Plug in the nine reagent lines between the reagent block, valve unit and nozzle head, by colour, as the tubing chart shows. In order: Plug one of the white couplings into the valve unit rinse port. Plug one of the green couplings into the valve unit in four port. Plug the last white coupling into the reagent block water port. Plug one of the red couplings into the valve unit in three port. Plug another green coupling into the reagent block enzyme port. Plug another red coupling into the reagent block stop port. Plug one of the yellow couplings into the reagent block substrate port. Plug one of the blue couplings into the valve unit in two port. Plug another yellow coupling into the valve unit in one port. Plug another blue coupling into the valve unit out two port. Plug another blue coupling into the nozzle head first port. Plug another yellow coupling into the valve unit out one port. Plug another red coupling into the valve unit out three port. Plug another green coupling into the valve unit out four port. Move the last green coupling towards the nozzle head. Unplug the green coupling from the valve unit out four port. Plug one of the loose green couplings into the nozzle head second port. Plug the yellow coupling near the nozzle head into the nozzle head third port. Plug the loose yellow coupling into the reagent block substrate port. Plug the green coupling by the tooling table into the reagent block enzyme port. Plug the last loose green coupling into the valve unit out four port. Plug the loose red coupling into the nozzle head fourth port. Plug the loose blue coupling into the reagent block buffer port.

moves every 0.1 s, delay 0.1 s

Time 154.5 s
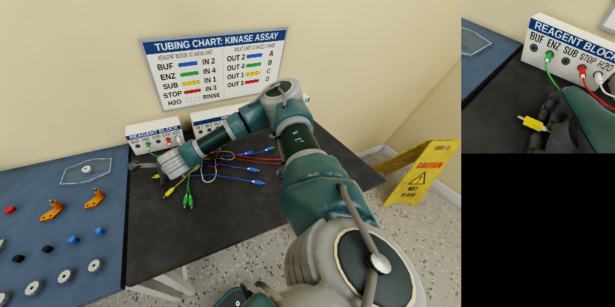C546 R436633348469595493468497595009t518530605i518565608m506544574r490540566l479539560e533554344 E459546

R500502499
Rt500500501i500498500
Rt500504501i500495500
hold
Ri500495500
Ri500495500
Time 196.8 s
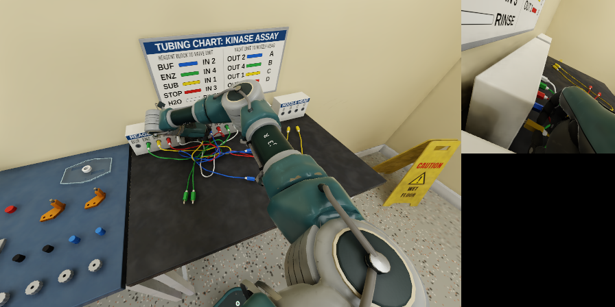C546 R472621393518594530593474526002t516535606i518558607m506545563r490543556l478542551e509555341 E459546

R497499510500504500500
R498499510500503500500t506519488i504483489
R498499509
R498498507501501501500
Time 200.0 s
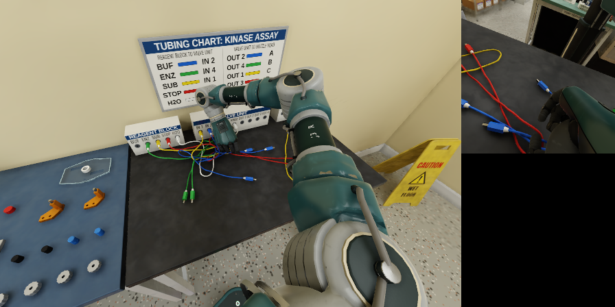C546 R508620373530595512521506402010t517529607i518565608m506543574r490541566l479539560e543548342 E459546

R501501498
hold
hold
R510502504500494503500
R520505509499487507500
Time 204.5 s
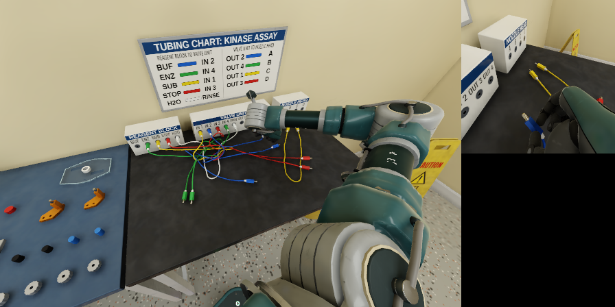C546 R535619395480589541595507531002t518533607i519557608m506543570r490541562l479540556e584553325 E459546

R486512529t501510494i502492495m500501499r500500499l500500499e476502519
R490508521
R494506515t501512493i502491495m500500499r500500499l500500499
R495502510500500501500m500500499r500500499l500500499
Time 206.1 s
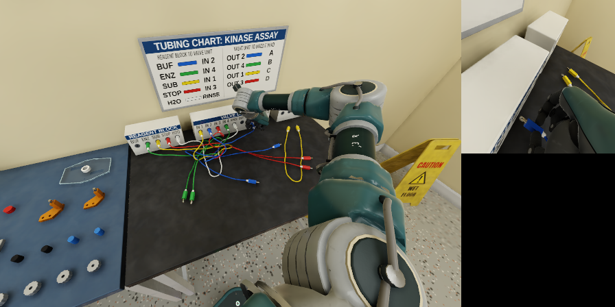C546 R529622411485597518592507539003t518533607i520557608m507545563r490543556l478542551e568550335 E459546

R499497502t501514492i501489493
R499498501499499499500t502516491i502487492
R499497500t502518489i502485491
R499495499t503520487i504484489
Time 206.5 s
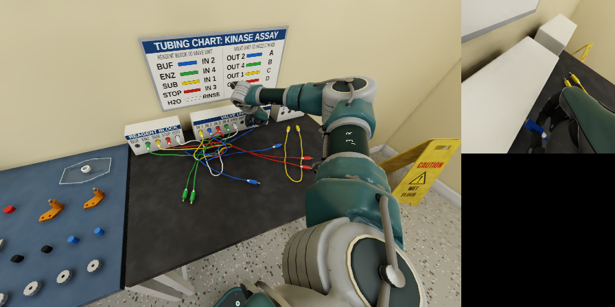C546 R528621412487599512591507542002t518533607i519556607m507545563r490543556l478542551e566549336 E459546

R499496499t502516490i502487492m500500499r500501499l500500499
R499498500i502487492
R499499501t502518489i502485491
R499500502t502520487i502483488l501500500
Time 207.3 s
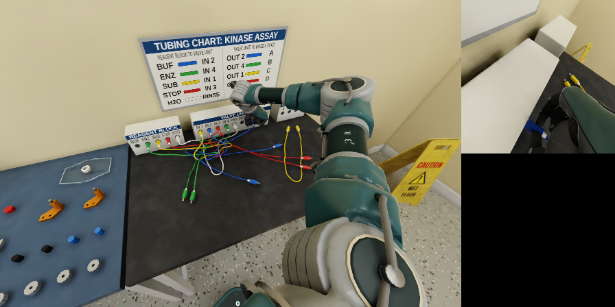C546 R528621413487599512591507542002t518533607i519556607m507545563r490544555l478542550e565550337 E459546

R499500500499500500500
R499499501498502499500
R498498502497505499500
R497497504496507498500
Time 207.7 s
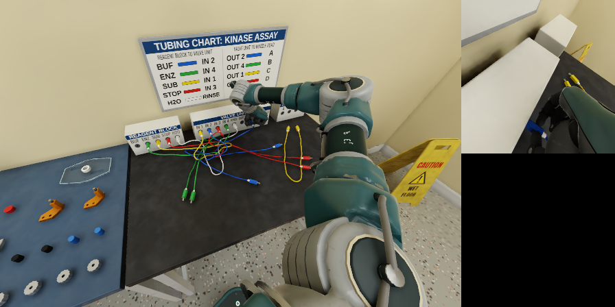C546 R528621413488599510592507540002t518533607i519556607m507545563r490544555l478542550e562549338 E459546

R496497505496507498500
R495497506498506499500
R495497508500505500500
R495498509501504501500
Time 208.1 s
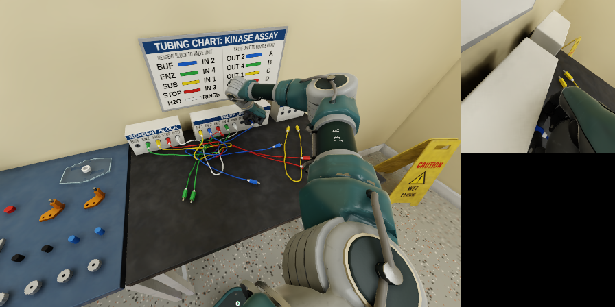C546 R527620414491599506595507530002t516534607i519556607m507545563r490544555l478542550e556549341 E459546

R494499509501503501500t505521485
R494498509
hold
R494498507500500500500
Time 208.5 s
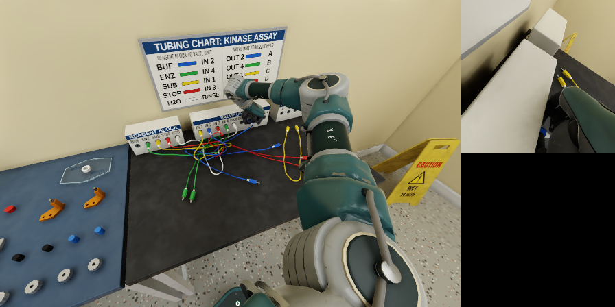C546 R526620416491599507596507527002t512534607i519557608m507545563r490544555l478542550e554550342 E459546

R494499506
hold
hold
R495500506
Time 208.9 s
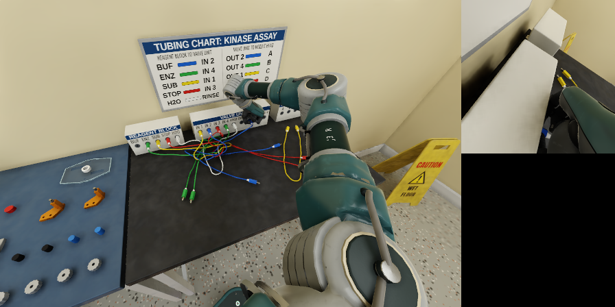C546 R526620416492599507596506526001t512534607i519557608m507545563r490544555l478542550e553550342 E459546

R495501507
R496501507
R496502507
R496501506
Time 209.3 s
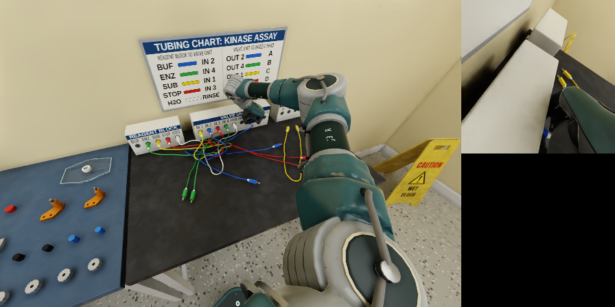C546 R526620417491599507596507526001t512534607i519557608m507545563r490544555l478542550e553550342 E459546

hold
R495499505
R495497505
R495497504
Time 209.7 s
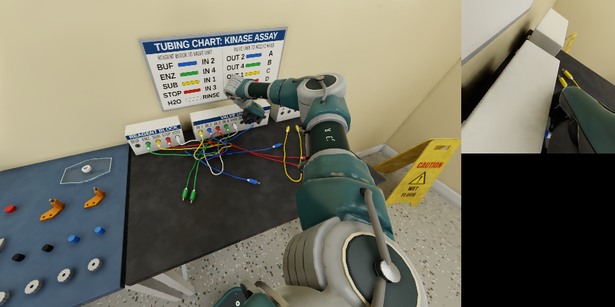C546 R526620417491599507596507526001t512535607i519557608m507545563r490544555l478542550e553550341 E459546

R495496502
hold
R496496502
hold
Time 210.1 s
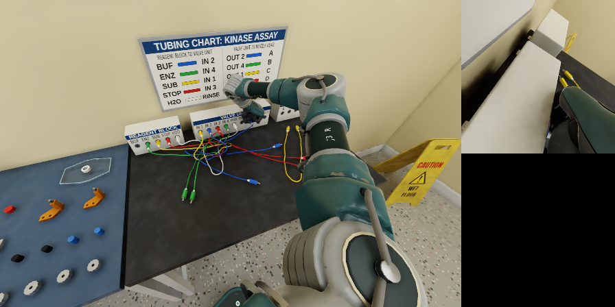C546 R526620416491599506596507526001t513535607i519557608m507545563r490544555l478542550e553550341 E459546

hold
R497496500t504511494i502490494
R498496498t500500499i500499500
Rt500499500i500501500
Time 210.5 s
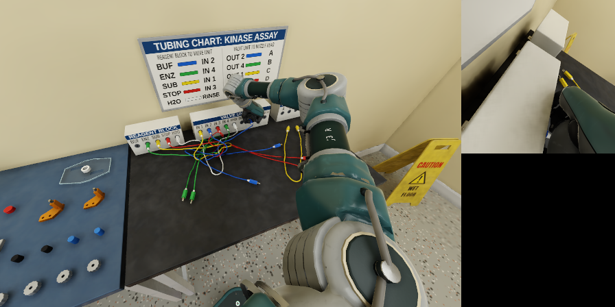C546 R526620416491599507596507527002t513534607i519557609m507545563r490544555l478542550e554549340 E459546

Rt500498500i500501500
Rt500497500i500502499
Rt500497500i500502499
Rt502496500i499506498m500499504r500498504l500498503
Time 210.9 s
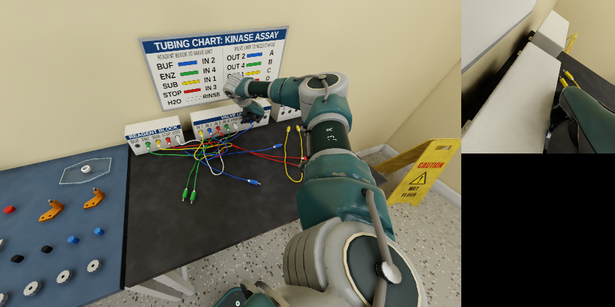C546 R526619416491599507596507527006t513531607i519560608m507545563r490544555l478542550e554549340 E459546

R500498498t503497500i499505500m500498507r500499504l500499503
R501493496t503499500i499503500m500498507r500498506l501498506
R502486494t503500500m500500506l501499503
R503479488501501500500m500501504r500500503
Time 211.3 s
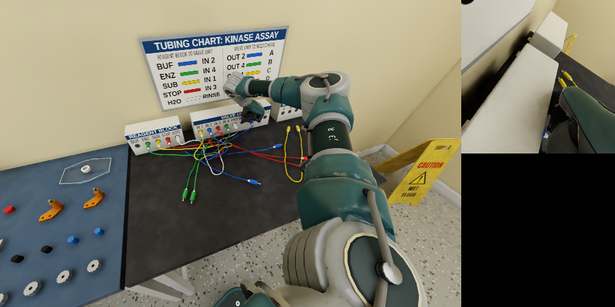C546 R526617415491599507596507527010t516529607i518565608m507543571r490541562l479540556e556548340 E459546

R499475482501504500500m500501503r500500502l500500502
R485478474502514500500r500500502
R468483467503523501500r500500502
R457490463504529500500r500500502l500500502e470493508
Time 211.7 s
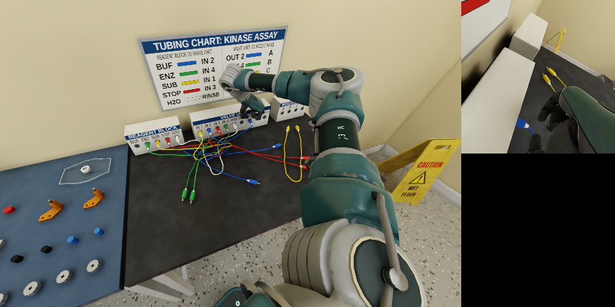C546 R520608405492599512599507509010t517529607i518565608m507544574r490541564l478540558e556545339 E459546

R455496461504531499500
R458500463504529499500r500499501
R463504467503526499500l501499501e468500505
R472506474502520500500e472497504
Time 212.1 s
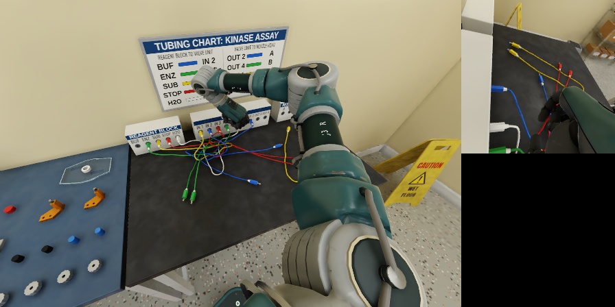C546 R503608391500598520595506468010t517529607i518565608m507544574r490541566l478539560e543544342 E459546

R480505482502514500500e480498502
R490503490501507500500
hold
hold
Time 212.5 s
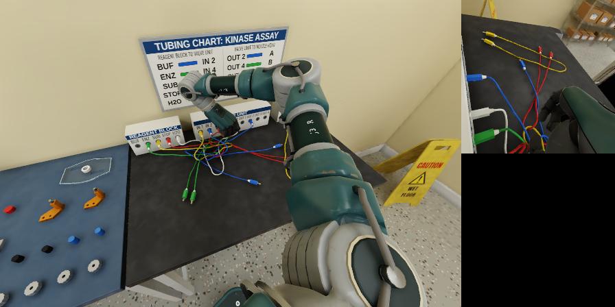C546 R498609387503598521590507456010t517529607i518565608m507544574r490540566l479539560e538543342 E459546

hold
hold
B499496500
B496490500
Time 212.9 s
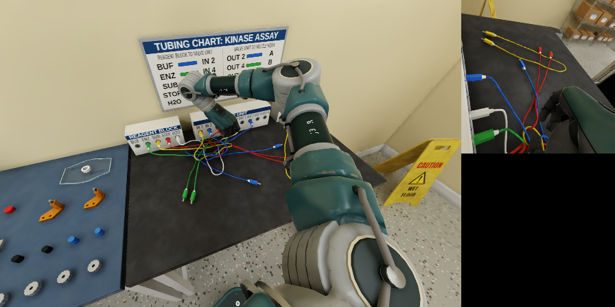C546 R498609387503598521590507457010t517529607i518565608m507544574r490540566l479539560e538543343 E459546

B493482500
B491475500
B489468499
B486463499
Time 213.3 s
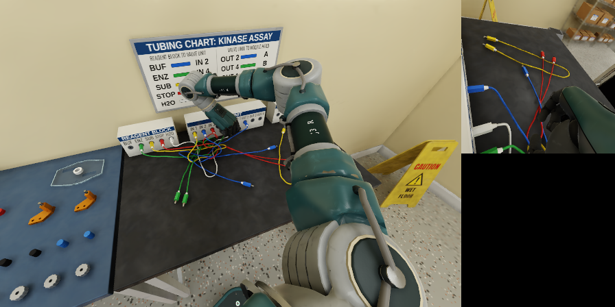C546 R499609387503598521590507457010t517529607i518565608m507544574r490540566l479539560e539543343 E459546

B484459499
B483455500
B483452500
B482450500
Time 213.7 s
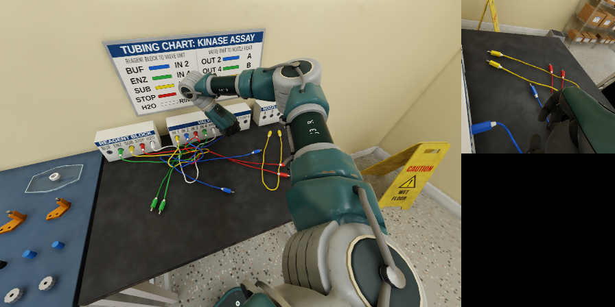C546 R498609387503598521590507457010t517529607i518565608m507544574r490540566l479539560e538543343 E459546

B482450499
B482450499
B483452499
B483455500
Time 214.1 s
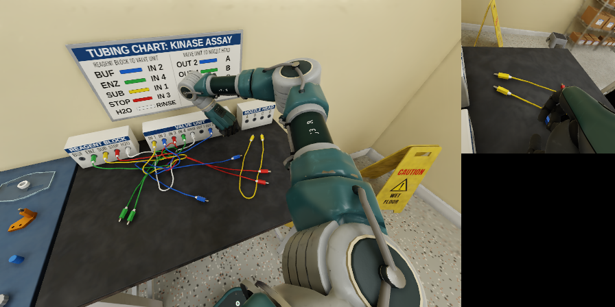C546 R498609387503598521590507457010t517529607i518565608m507544574r490540566l479539560e538543342 E459546

B485459500
B486464500
B489469499
B491475499
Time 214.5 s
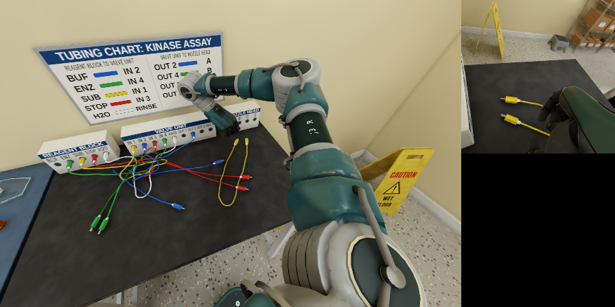C546 R498609387503598521590507457010t517529607i518565608m507544574r490540566l479539560e537543342 E459546

B494482500
B496490500
hold
hold
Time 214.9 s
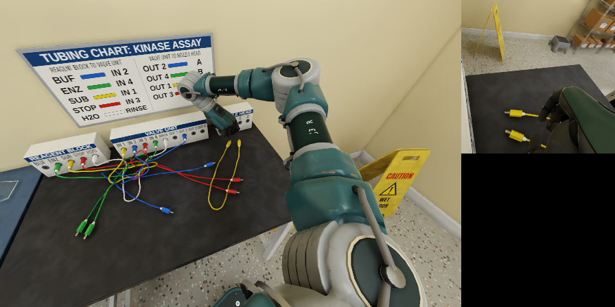C546 R497609386503598521590507457010t517529607i518565608m507544574r490540566l479539560e537543342 E459546

hold
hold
hold
E504500
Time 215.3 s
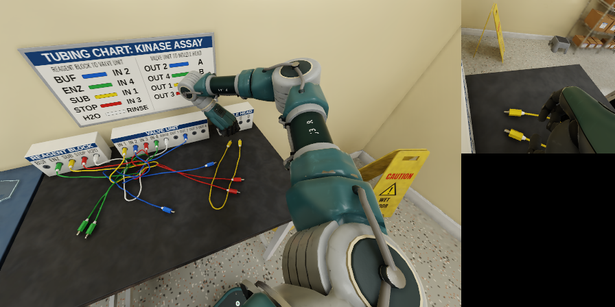C546 R498609387503598521590507457010t517529607i518565608m507544574r490540566l479539560e538543342 E459546

R499499498 E524500
R499499498 E554500
E583500
E597500
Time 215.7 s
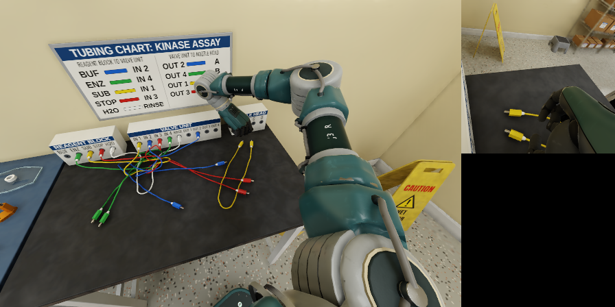C546 R525609385507598520581507442010t517529607i518565608m507544574r490540566l479539560e557543335 E470546

E590500
E563500
hold
hold
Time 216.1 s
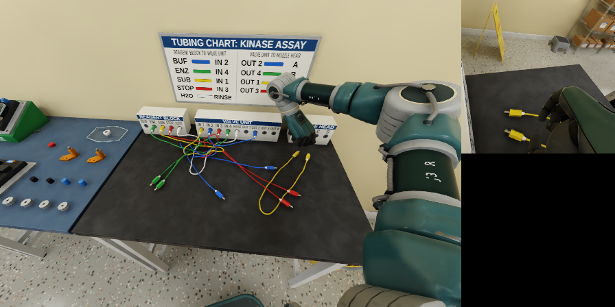C546 R572609370513598517559507419010t517529607i518565608m507544574r490540566l479539560e586543313 E488546

hold
hold
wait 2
R488497495501506499500
R475495491501512498500e486495508
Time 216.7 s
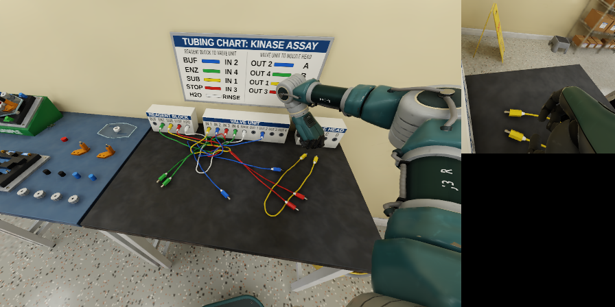C546 R573609369513598517557507418010t517529607i518565608m507544574r490540566l479539560e587543312 E488546

R460497487501519498500e478493512
R451501484502524497500
R447510481501527496500
R447517481501528496500
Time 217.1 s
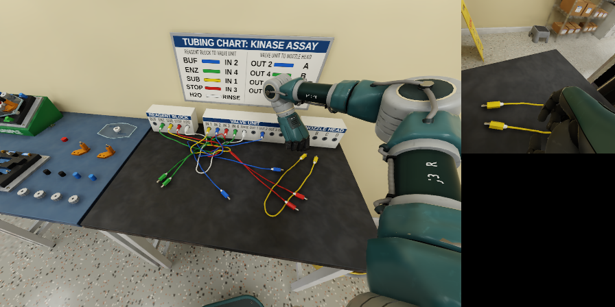C546 R557609364522596514531507405010t517529607i518565608m507544574r490540566l479539560e577543317 E488546

R451522483501526497500
R457523485500522498500
R469520488500516498500
R479515492500511499500
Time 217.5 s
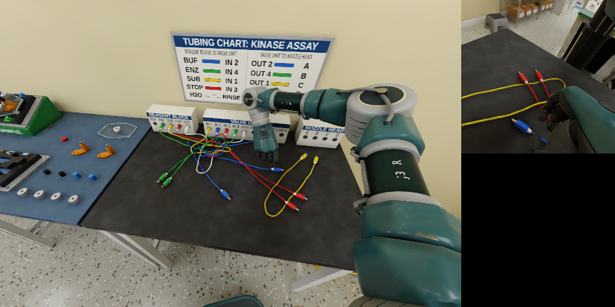C546 R538618357531595505497506400010t517529607i518565608m507544574r490540566l479539560e568549321 E488546

R489508495500506500500
hold
R499500498
R499500499
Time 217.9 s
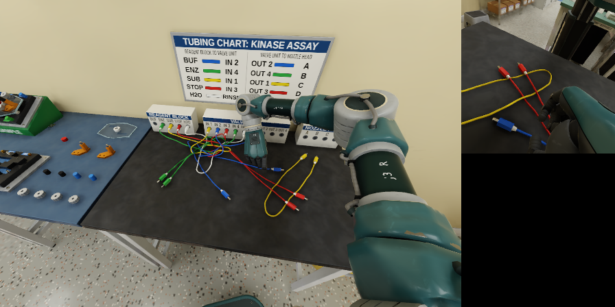C546 R534621355532595503489507401010t517529607i518565608m507544574r490540566l479539560e567550322 E488546

R501501499
R509504499
R518508498e510500496
R525512498500500501500
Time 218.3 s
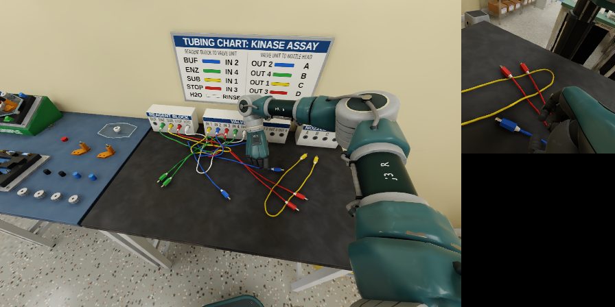C546 R538623355532595503489506401010t517529607i518565608m507544574r490540566l479539560e570551321 E488546

R525515498
R517517498
R506517499
R500513499
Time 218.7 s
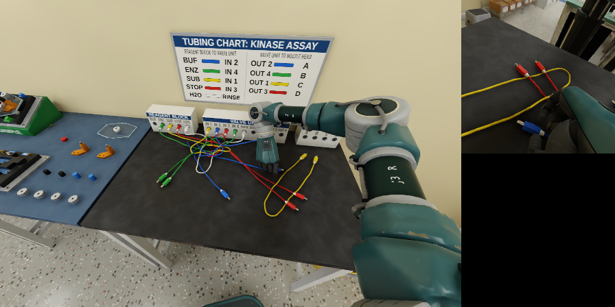C546 R545630355531595503489506401010t517529607i518565608m507544574r490540566l479539560e573553320 E488546

R498510498
R499505498
hold
hold
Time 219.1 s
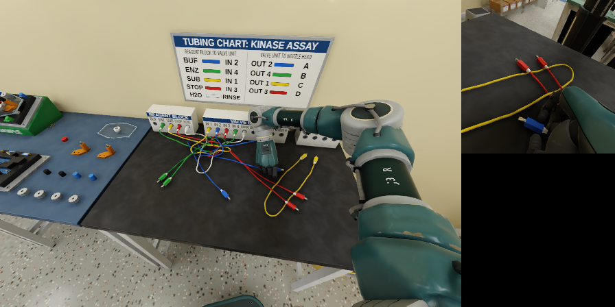C546 R545633355531595503489506401010t517529607i518564607m507544574r490540566l479539560e573555320 E488546

Rt500503500i500498501
Rt500505500i500496501
R499502500
Ri500496501
Rt500500499i500501501
